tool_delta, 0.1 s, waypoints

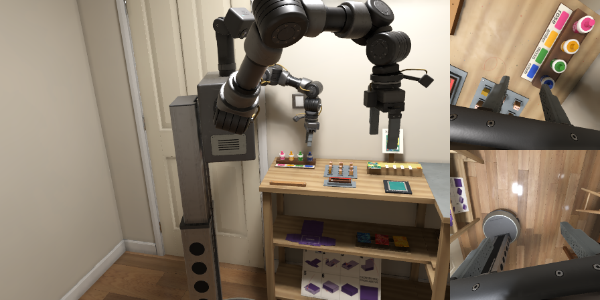R 364 277 835, 0 100 0, -5 0 -100, 110. L 401 607 1821, -11 99 0, 6 0 100, 50. Base. Camera 1611, -3 32 95, 100 8 0

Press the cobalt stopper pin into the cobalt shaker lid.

done
